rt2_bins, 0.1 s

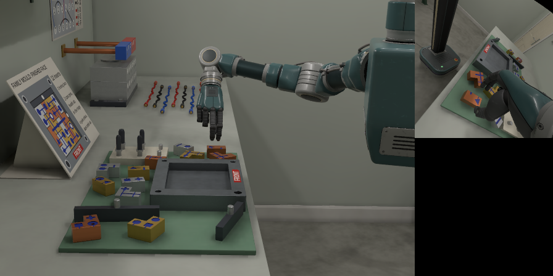R 510 -404 937, 1 1 -100, -26 97 0, 48, tips 15 15 124, 24 78 125, 6 78 125, -10 40 66, -21 39 60. Base. Camera 162 1100 1382, 23 -93 -29, -97 -24 2

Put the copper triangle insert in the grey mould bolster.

0 128 128 127 128 128 128 127 128 128 128 128 128 128 128 128 128 128 128 128 128 128 128 128 128 128
